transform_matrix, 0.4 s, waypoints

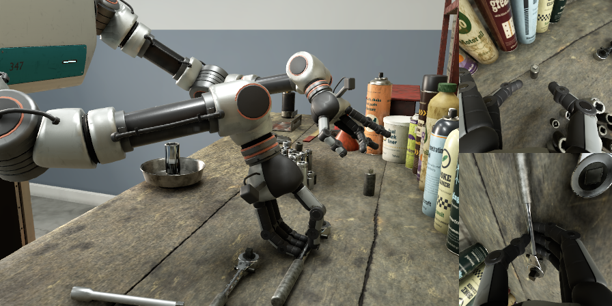R 739 -139 16, 45 -2 -89, -89 4 -45, 5, tips 0 -17 146, 23 5 145, 0 5 145, -23 6 145. L 767 207 92, 58 -45 -68, -60 -80 1, 43, tips 0 31 145, 23 -102 130, 0 -29 146, -23 -100 131. Base. Camera 882 -809 342, -36 90 -26, 93 37 0
right matrix: -0.046 -0.890 0.455 0.739 -0.999 0.042 -0.017 -0.139 -0.004 -0.455 -0.891 0.016; gripper: 0.005; thumb: 0.000 -0.017 0.146; index: 0.023 0.005 0.145; middle: 0.000 0.005 0.145; ring: -0.023 0.006 0.145
left matrix: 0.552 -0.601 0.578 0.767 -0.403 -0.799 -0.446 0.207 0.730 0.013 -0.683 0.092; gripper: 0.043; thumb: 0.000 0.031 0.145; index: 0.023 -0.102 0.130; middle: 0.000 -0.029 0.146; ring: -0.023 -0.100 0.131
base: 0.000 0.000 0.000

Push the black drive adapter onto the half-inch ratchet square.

right matrix: -0.050 -0.898 0.438 0.742 -0.999 0.043 -0.025 -0.142 0.003 -0.438 -0.899 -0.002; gripper: 0.000; thumb: 0.000 -0.008 0.143; index: 0.023 0.007 0.146; middle: 0.000 0.007 0.146; ring: -0.023 0.007 0.146
left matrix: 0.554 -0.595 0.582 0.780 -0.403 -0.804 -0.437 0.201 0.728 0.008 -0.685 0.078; thumb: 0.000 0.032 0.145; index: 0.023 -0.104 0.129; middle: 0.000 -0.030 0.147; ring: -0.023 -0.103 0.129
